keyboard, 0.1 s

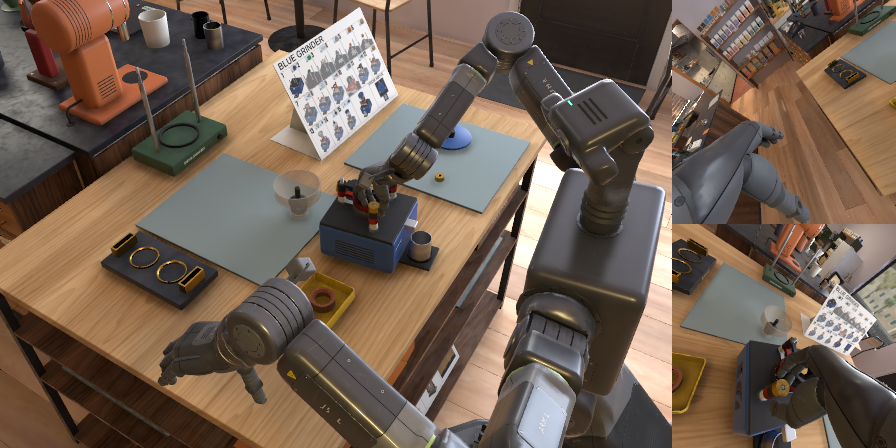R 64 958 1093, 1 100 0, -55 0 83, 30, tips 16 24 124, 24 72 125, 6 67 125, -10 41 61, -22 40 56. L -169 734 496, 0 100 0, 90 0 -44, 96, tips 15 12 123, 21 -106 124, 4 -106 125, -13 -107 122, -28 -104 102. Base. Camera 1142, -2 68 73, 100 2 0

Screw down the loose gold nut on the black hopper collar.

R> d1 q11 x1
